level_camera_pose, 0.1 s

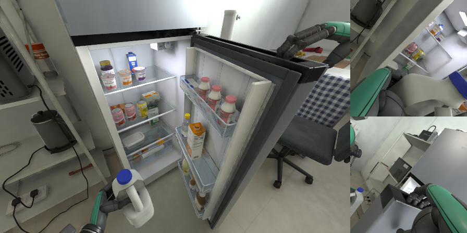R 286 108 330, -57 82 9, -81 -58 12, 56, tips 15 11 124, 21 83 125, 4 82 125, -13 82 122, -27 85 109. L -160 479 227, 73 17 66, 68 -12 -73, 63, tips 14 -4 124, 20 -81 125, 3 -84 126, -13 -87 122, -29 -93 108. Base. Head 0 24. Camera 613, 0 61 79, 100 0 0
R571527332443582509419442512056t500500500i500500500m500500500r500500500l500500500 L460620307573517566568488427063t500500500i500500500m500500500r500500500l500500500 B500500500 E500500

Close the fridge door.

R572527332443582509419442512056m500501500 L455621303571517569571487431049t509461494i500521497m502513498r501505499l500499500
